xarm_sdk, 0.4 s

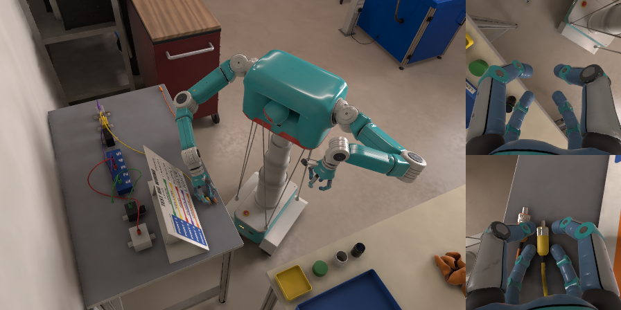R 542 -77 21, 24 62 -74, 48 -74 -47, 31, tips 0 -22 123, 23 0 123, 0 22 123, -23 0 123. L 344 307 271, 6 -11 -99, -29 -95 9, 39, tips 0 26 123, 26 0 123, 0 -26 123, -26 0 123. Base. Camera 1212 445 1419, -53 -32 -78, -58 81 6
right.set_servo_cartesian([541.9, -77.0, 21.4, -147.9, -28.4, 16.5])
right.set_gripper_position(208)
right.move_thumb(0.0, -21.7, 123.1)
right.move_index(22.6, 0.0, 123.3)
right.move_middle(0.0, 22.5, 123.0)
right.move_ring(-22.7, 0.0, 122.7)
left.set_servo_cartesian([344.0, 307.5, 271.2, 175.0, -5.3, -16.3])
left.set_gripper_position(261)
left.move_thumb(0.0, 25.9, 123.0)
left.move_index(25.6, 0.0, 122.7)
left.move_middle(0.0, -26.3, 122.7)
left.move_ring(-25.8, 0.0, 122.7)
base.move(0.0, 0.0, 0.0)

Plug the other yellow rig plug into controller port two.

right.set_servo_cartesian([541.5, -77.4, 17.5, -147.9, -28.4, 16.6])
right.set_gripper_position(123)
right.move_thumb(0.0, -13.9, 123.1)
right.move_index(15.1, 0.0, 123.3)
right.move_middle(0.0, 18.1, 122.9)
right.move_ring(-19.0, 0.0, 123.4)
left.set_servo_cartesian([344.2, 307.5, 271.1, 175.0, -5.3, -16.3])
left.set_gripper_position(263)
left.move_index(25.7, 0.0, 122.6)
left.move_middle(0.0, -26.2, 122.8)
left.move_ring(-25.7, 0.0, 122.7)
base.move(-0.3, 0.0, 0.0)
